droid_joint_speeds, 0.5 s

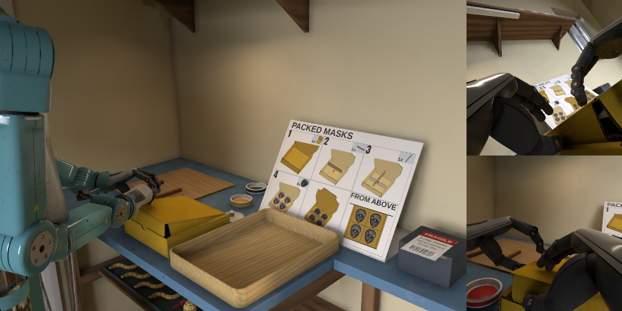R joints -9 1 -32 94 1 -11 33, 383 54 86, 31 66 -68, 91 -1 41, 47, tips 16 18 124, 23 76 125, 7 83 125. L joints 20 32 -52 69 -1 38 46, 456 99 86, 39 -71 -59, -50 37 -78, 32, tips 15 -23 124, 23 -70 125, 6 -71 125. Torso joints 408. Base. Camera -192 -974 571, 64 71 -29, 73 -68 -3

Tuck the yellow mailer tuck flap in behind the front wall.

[0.02, 0.00, -0.01, -0.20, -0.01, 0.25, -0.02, 0.49, -0.002, -0.007, -0.001, 0.000, 0.007, 0.000, -0.002, -0.001, -0.001, 0.00, 0.00, 0.00, 0.00, 0.00, 0.00, 0.00, 0.56, 0.000, 0.000, 0.000, 0.000, 0.000, 0.000, 0.000, 0.000, 0.000, 0.000, 0.000, 0.000, 0.000]
